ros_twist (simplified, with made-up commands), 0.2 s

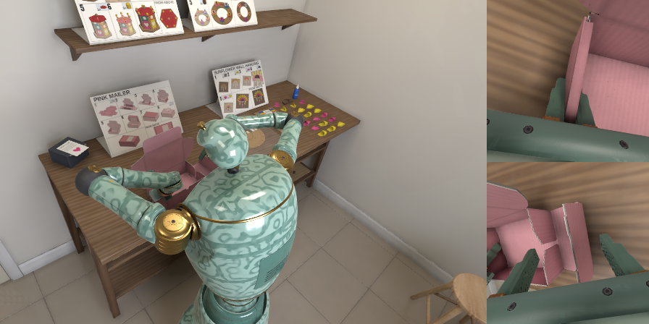R 479 -220 900, 23 40 -89, 6 -92 -40, 85. L 465 76 823, 53 3 -85, 6 -100 0, 9. Base. Camera -344 541 1819, 48 -61 -64, -70 -70 13

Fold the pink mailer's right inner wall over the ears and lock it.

right_twist: {linear: {x: -0.005, y: 0.017, z: -0.053}, angular: {x: 0.08, y: 0.01, z: -0.01}}
right_gripper: {position: 0.085}
left_twist: {linear: {x: -0.002, y: 0.001, z: 0.000}, angular: {x: 0.00, y: 0.00, z: 0.00}}
left_gripper: {position: 0.000}
cmd_vel: {linear: {x: 0.000, y: 0.000}, angular: {z: 0.00}}
